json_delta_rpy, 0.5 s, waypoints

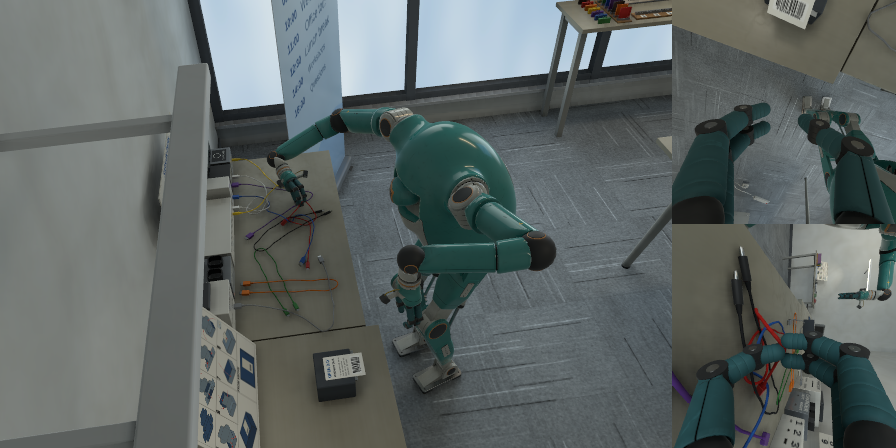R 392 -346 811, -9 96 -28, -1 28 96, 0, tips 0 -8 130, 12 5 131, -12 4 131. L 361 405 985, 1 -5 -100, 1 -100 5, 30, tips 0 24 145, 12 -23 146, -12 -23 146. Base. Camera 884 1300 2312, -26 -68 -69, -92 39 -5

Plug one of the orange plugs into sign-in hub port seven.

{"right": {"position": {"x": -12.6, "y": -2.5, "z": -0.2}, "rotation": {"roll": 0.0, "pitch": -0.1, "yaw": 0.1}, "grip": 0.01, "thumb": {"thumb_x": 0.0, "thumb_y": 2.8, "thumb_z": -2.0}, "index": {"index_x": 0.0, "index_y": -2.7, "index_z": -1.1}, "middle": {"middle_x": 0.0, "middle_y": -2.6, "middle_z": -1.4}}, "left": {"position": {"x": 0.5, "y": -0.2, "z": 0.8}, "rotation": {"roll": -0.4, "pitch": -0.2, "yaw": 0.0}, "thumb": {"thumb_x": 0.0, "thumb_y": -0.2, "thumb_z": 0.0}, "index": {"index_x": 0.0, "index_y": -0.1, "index_z": -0.1}, "middle": {"middle_x": 0.0, "middle_y": -0.7, "middle_z": -0.1}}, "base": {"forward": 0.5, "left": -0.3, "turn_left": 0.0}}
